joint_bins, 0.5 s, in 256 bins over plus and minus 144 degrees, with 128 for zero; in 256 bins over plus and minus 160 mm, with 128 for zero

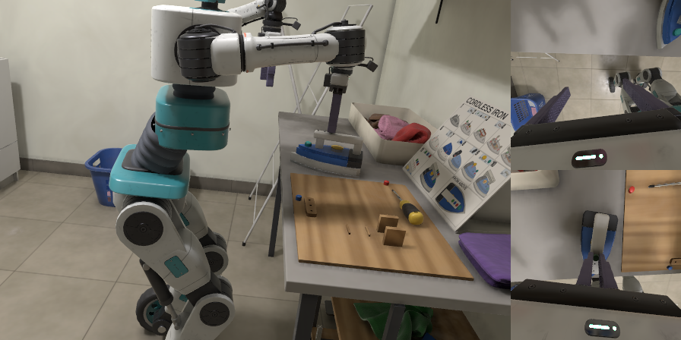R joints 99 2 -93 76 -81 89 -85, 462 47 131, 0 0 -100, -37 -93 0, 14. L joints 109 85 -82 128 -71 110 -133, 299 356 212, 0 0 -100, 0 -100 0, 128. Torso joints 301. Base. Camera 30 -1151 451, 16 92 -36, 99 -13 10

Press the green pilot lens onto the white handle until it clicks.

127 128 128 128 127 127 128 0 128 128 128 128 128 128 128 255 128 128 128 128
